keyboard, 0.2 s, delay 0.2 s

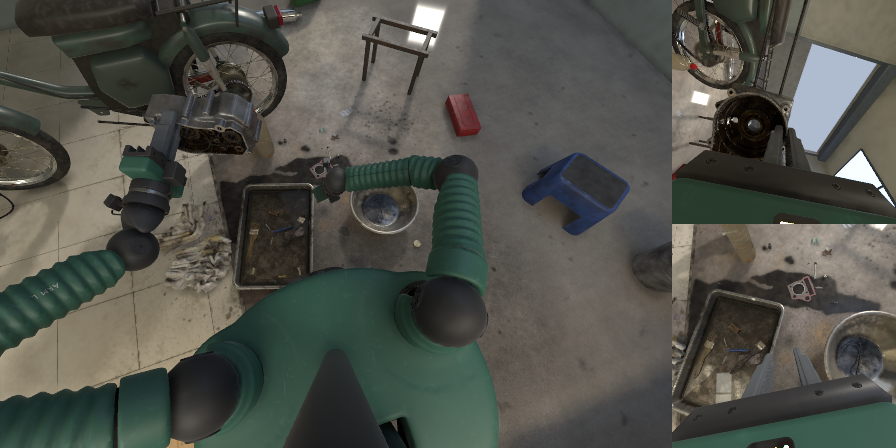R -39 929 477, -17 93 31, 88 0 48, 34. L -323 434 386, 5 -3 100, -3 -100 -3, 8. Base. Head -17 69. Camera 1217, 0 93 36, 100 0 0

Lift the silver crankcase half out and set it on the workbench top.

L> a1 r14 x8
